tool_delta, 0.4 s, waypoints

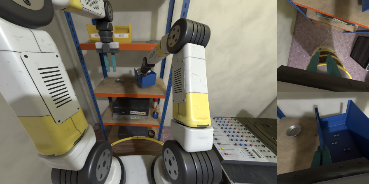R 15 346 845, -23 70 68, 94 -3 35, 3. L -159 174 533, 0 100 0, 100 0 1, 24. Camera 476, 0 52 85, 100 0 0

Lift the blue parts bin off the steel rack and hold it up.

R494493492503503496498 L500500500500500500500
